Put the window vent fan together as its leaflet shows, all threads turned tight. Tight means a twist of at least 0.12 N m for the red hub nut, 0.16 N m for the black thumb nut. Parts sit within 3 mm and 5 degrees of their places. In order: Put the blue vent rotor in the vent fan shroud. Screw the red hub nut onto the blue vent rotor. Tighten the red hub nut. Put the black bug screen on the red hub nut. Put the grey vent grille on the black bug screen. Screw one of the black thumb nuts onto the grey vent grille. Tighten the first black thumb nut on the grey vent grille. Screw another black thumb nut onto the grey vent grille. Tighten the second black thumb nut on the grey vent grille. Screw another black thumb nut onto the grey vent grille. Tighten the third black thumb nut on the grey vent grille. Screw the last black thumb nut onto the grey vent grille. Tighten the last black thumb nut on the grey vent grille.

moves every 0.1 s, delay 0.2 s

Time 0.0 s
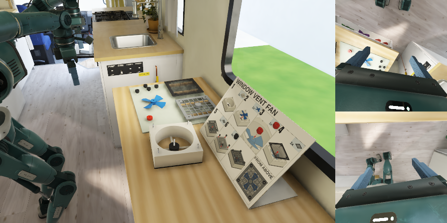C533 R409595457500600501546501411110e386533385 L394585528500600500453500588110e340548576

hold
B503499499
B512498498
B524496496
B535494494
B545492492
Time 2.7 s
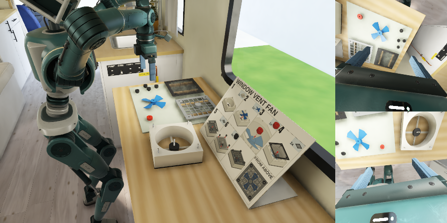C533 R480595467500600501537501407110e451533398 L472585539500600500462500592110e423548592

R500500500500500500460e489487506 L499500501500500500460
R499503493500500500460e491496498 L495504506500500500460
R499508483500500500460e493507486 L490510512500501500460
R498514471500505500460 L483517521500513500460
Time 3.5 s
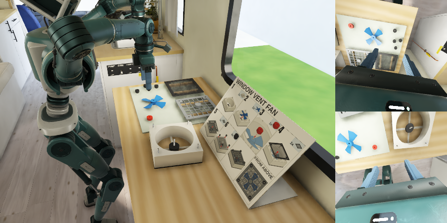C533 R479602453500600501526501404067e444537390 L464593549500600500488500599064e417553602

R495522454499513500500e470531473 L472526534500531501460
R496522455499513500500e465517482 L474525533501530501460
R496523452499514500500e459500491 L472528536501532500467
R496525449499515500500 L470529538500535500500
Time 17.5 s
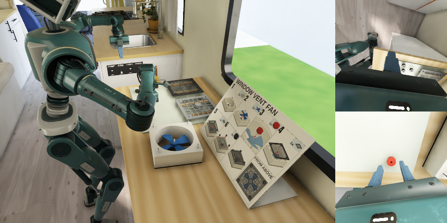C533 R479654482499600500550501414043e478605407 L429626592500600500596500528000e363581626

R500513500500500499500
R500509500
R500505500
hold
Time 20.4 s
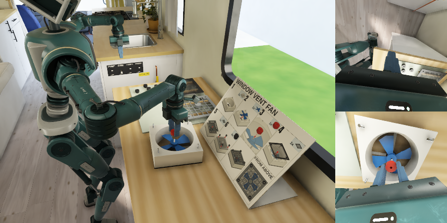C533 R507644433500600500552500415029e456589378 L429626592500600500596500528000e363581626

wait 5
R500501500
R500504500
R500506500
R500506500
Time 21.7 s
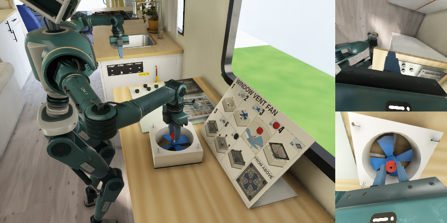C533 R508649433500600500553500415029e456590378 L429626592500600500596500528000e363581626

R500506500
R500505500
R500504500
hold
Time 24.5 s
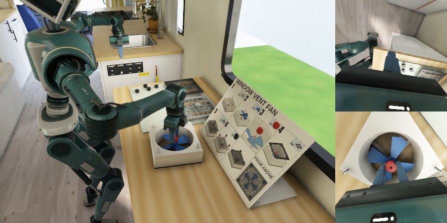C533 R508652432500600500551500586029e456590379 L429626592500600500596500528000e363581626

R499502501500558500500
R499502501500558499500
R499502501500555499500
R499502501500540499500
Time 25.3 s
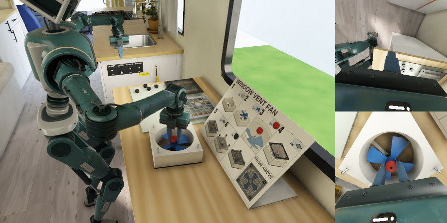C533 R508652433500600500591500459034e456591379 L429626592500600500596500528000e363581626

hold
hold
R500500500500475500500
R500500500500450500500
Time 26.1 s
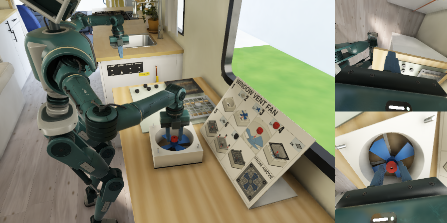C533 R508653433500600500597500525039e456591379 L429626592500600500596500528000e363581626

R499500500500440501500e500496499
R500500500500440500500
R500499500501440500500
R500500500500439501500
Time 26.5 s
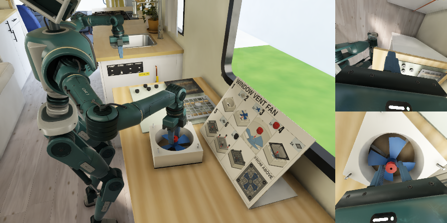C533 R508653433500600499541501591039e456591379 L429626592500600500596500528000e363581626

R500500500500439501500
R500501500500440501500
R500500500500440501500
R500500500500439501500
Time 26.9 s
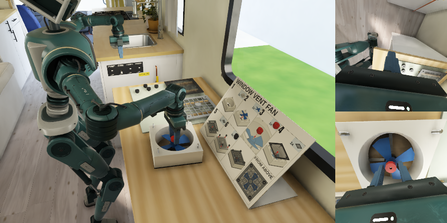C533 R508653433500600500454500589039e456591379 L429626592500600500596500528000e363581626

R500500500500439501500
R500500500500440501500
R500500500501440501500
R500500500501440501500
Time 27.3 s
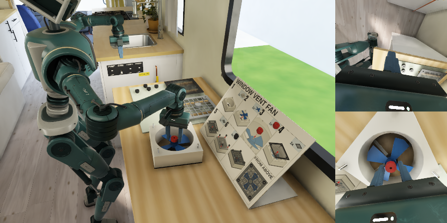C533 R508653433500600499402500519039e456591379 L429626592500600500596500528000e363581626

R500500500500440501500
R500500500500440500500
R500500500500439500500e501495500
R500500500500444501483
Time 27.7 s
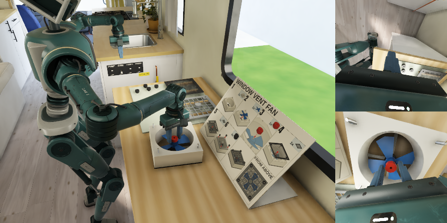C533 R508653432500600500417500444039e456591379 L429626592500600500596500528000e363581626

R500500500500465501500
R500501500500487501500
hold
R500500500500504500500
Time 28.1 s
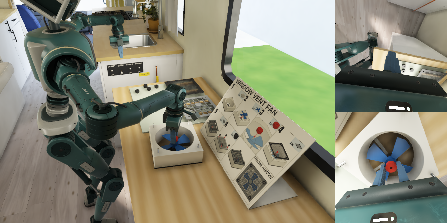C533 R508653432500600500478500402029e456590379 L429626592500600500596500528000e363581626

R500500500500525499500
R500500500500548499490
R500501500500558499500
R500501500500560499500
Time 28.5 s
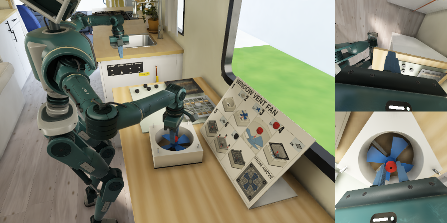C533 R508653432500600500455500410029e456590379 L429626592500600500596500528000e363581626

R500501500500561499500
R500501500500561499500
R500501500500560499500
R500501500499560499500
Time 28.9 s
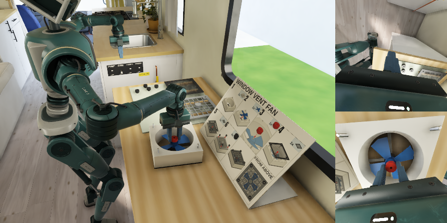C533 R508653433499600500405499468029e456590379 L429626592500600500596500528000e363581626

R499501500499561499500
R499501500499561498500
R499501500499560499500
R499500500499560499500
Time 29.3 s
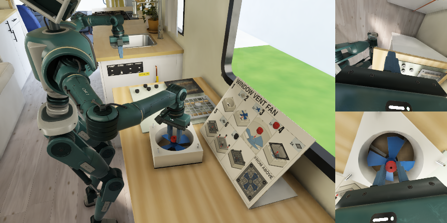C533 R508653433499600500422499563029e456591379 L429626592500600500596500528000e363581626

R499500500499560499500
R499500500499560499500
R499500500499561499500e500496499
R499500501499560499500
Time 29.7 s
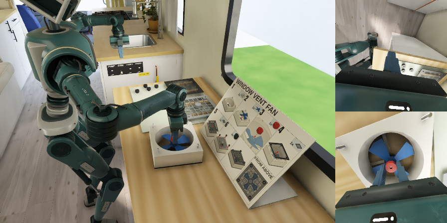C533 R508653432500600500490500599029e456591379 L429626592500600500596500528000e363581626

R499501501499561499500
R499501501500560499500
R499501501500560500500
R499501501500560500500
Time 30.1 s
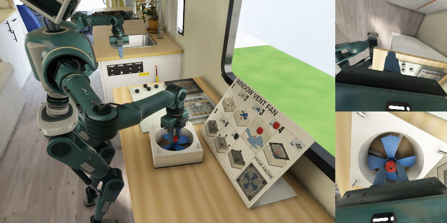C533 R508653432500600500579500561029e456590379 L429626592500600500596500528000e363581626

R499501501500560499500
R499501501500556499510
R500501501500536499500
hold
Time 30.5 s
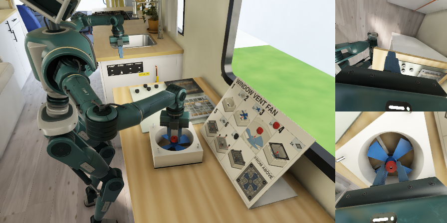C533 R508653432500600500597500477029e456591379 L429626592500600500596500528000e363581626

hold
R500499500500500500500
hold
hold
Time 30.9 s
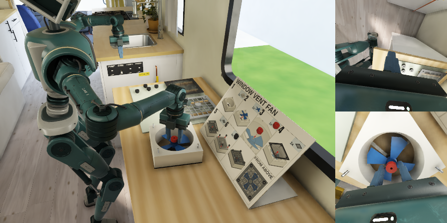C533 R508653433500600500590500457039e456591379 L429626592500600500596500528000e363581626

hold
R500500500500475500500
R500500500500450500500
R500500500500440501500
R500500500500440501500
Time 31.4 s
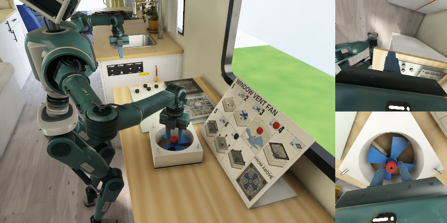C533 R508653433500600500595500470039e456591379 L429626592500600500596500528000e363581626

R500500500500440501500
R500500500500440500500
R500500500500439500500
R500500500500440501500
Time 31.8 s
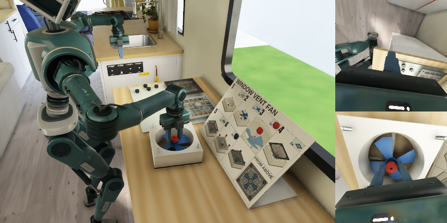C533 R508653432500600500583500555039e456591379 L429626592500600500596500528000e363581626

R500500500500440501500e501497500
R500500500500439501500
R500500500500440501500
R500501500500440501500
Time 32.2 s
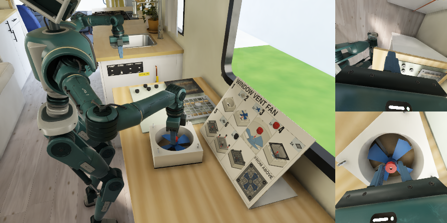C533 R508653433500600500508500600039e456591379 L429626592500600500596500528000e363581626

R500500500501440501500
R500500500501440501500
R500500500500440501500
R500500500500439500500
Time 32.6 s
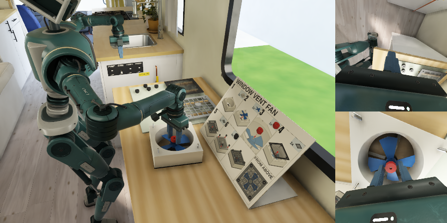C533 R508653433500600500427500568039e456591379 L429626592500600500596500528000e363581626

R500500500500439501500
R500500500500440501500
R500500500500439501500
R500500500500440501500
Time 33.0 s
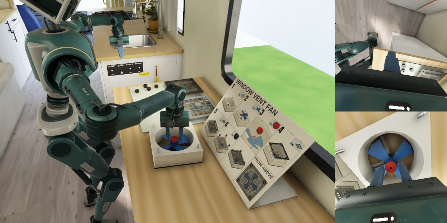C533 R508653432500600500401500486039e456591379 L429626592500600500596500528000e363581626

R500500500500440501500e500496499
R500500500501443501483
R500499500501465500500
R500500500500487500500
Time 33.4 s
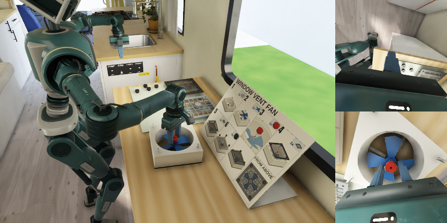C533 R508653433500600499450499414039e456591379 L429626592500600500596500528000e363581626

hold
R500500500500504500500
R500500500500525500500
R500500500499548500490
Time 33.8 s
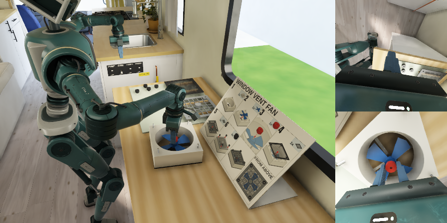C533 R508653432500600500479500402029e456590379 L429626592500600500596500528000e363581626

R500500500499559499500
R500500500499560499500
R500500500500560499500
R500500500500560499500
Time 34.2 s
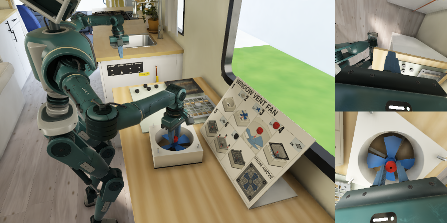C533 R508653433500600500429500430029e456590379 L429626592500600500596500528000e363581626

R500500500500561499500
R500500500500561499500
R499500500499561499500
R499500500499560499500
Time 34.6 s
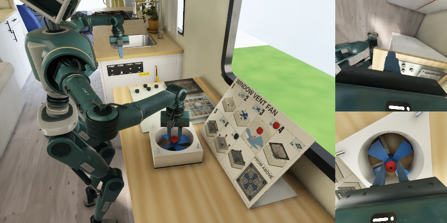C533 R508653433499600500401499512029e456591379 L429626592500600500596500528000e363581626

R499500500499560499500
R499500500499560499500e501496500
R499500500499560499500
R499500500499560499500 L500500500
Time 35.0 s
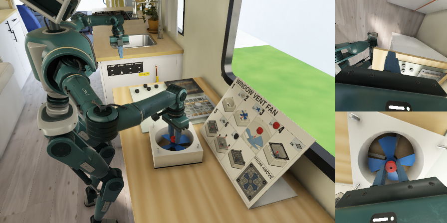C533 R508653433499600501438499579029e456591379 L430626592500600500596500528000e363581626

R499500500499561499500
R499500501499561499500
R499501501499561500500
R499501501500560500500
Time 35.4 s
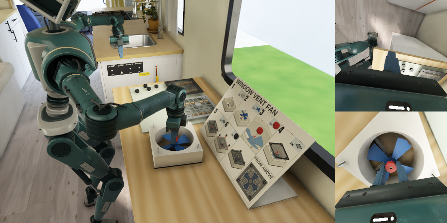C533 R508653432500600501534499594029e456590379 L430626592500600500596500528000e363581626

R499501501500560500500
R499501501500560500500
R499501501500561499500
R499501501499557499510
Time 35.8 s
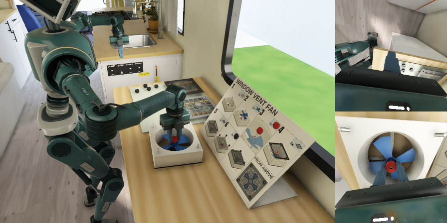C533 R508653432500600500591500542029e456591379 L429626592500600500596500528000e363581626

R500501501499535499500
R500500501500513499500
hold
hold
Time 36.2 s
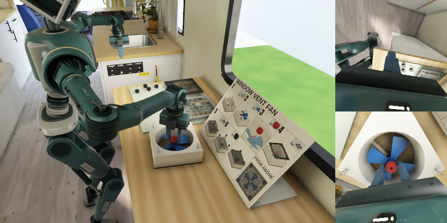C533 R508653432500600499591500459039e456592379 L429626592500600500596500528000e363581626

hold
R500500500500475501500
R500500500500450501500
R500500500500441501500
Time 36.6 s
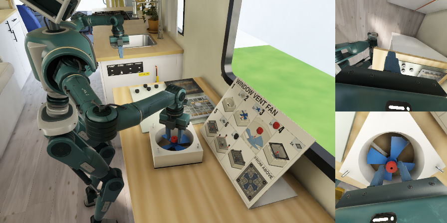C533 R508653433500600500590500457039e455591379 L429626592500600500596500528000e363581626

R500500500500441500500
R500500500500440500500
R500500500500440501500e501496500
R500500500500441501500
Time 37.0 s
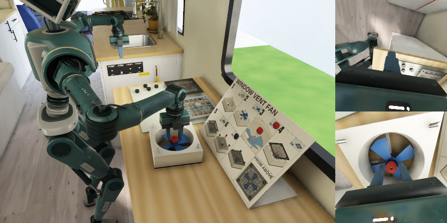C533 R508653433500600500597500524039e456592379 L429626592500600500596500528000e363581626

R501500500500441501500
R500501500500440501500
R500500500500440501500
R500500500500440501500
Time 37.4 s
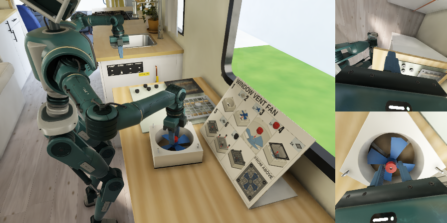C533 R508653433500600500533500594039e456591379 L429626592500600500596500528000e363580626

R500500500501441501500
R500500500501441501500
R500500500500440500500
R500500500500440500500
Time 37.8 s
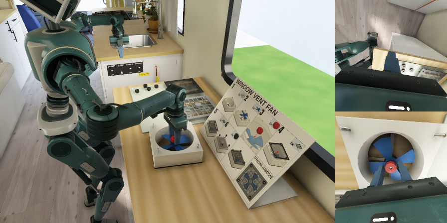C533 R508653433500600499457500590039e456591379 L429626592500600500596500528000e363580626

R500500500500441501500
R500500500500441501500
R500500500500440501500
R500500500500440501500
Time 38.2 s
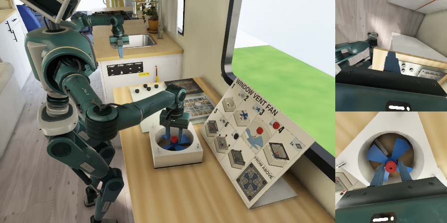C533 R508653432500600500401500513039e456591379 L429626592500600500596500528000e363580626

R500500500500440501500
R500500500500441501500
R500500500500441501500
R500500500501440501500e500496499
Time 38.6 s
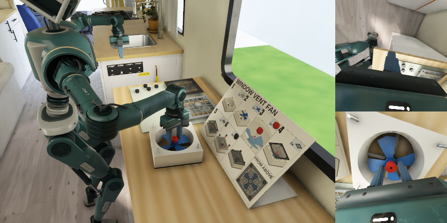C533 R508653433500600499427499431039e456591379 L429626592500600500596500528000e363580626

R500500500501440501500
R500499500500440500500
R499500500500444501483
R500500500500466501500
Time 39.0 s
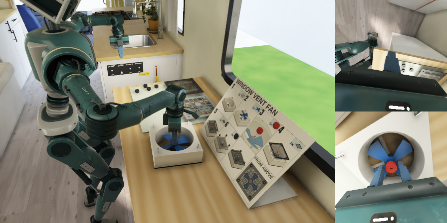C533 R508653433500600500507500400039e456590379 L429626592500600500596500528000e363581626

R500500500500488500500
hold
hold
hold
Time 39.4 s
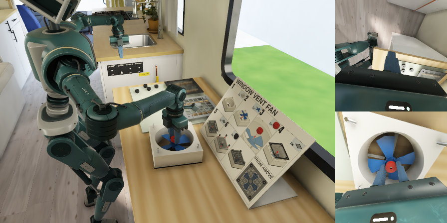C533 R508653432500600500557500418028e456590379 L430626592500600500596500528000e363581626

R500500501500524500490
R500500501500548500500
R500501501500558499500
R500501500500559499500
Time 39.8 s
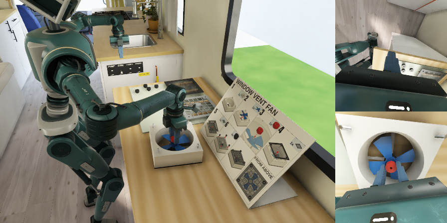C533 R508653432500600500536500407028e456590379 L429626592500600500596500528000e363581626

R500501500500558499500
R500501500500558500500
R500501500500559499500
R500501500499559499500
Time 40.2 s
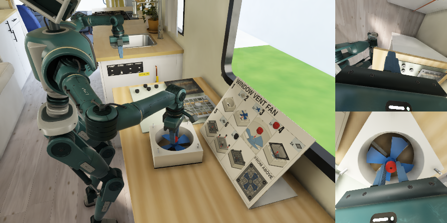C533 R508653432500600500452500412028e456591379 L429626592500600500596500528000e363581626

R500501500500559499500e501496500
R500501500500559499500
R500501500500558499500
R499501500500558499500
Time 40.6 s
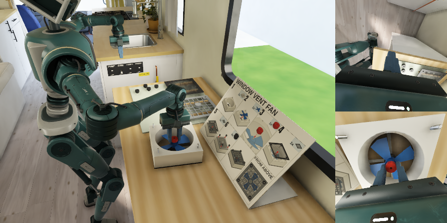C533 R508653432500600500402500481028e456591379 L429626592500600500596500528000e363581626

R499501500500559499500
R499501500499558499500
R499501500499559499500
R499501500500558499500
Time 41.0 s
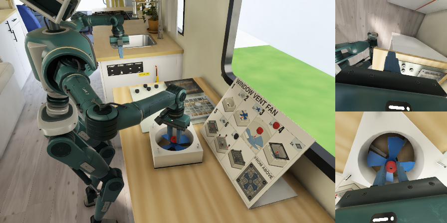C533 R508653432500600500422500563028e456590379 L430626592500600500596500528000e363581626

R499501500500559499500
R499501500499559500500
R499501500500558500500
R499501501500558500500
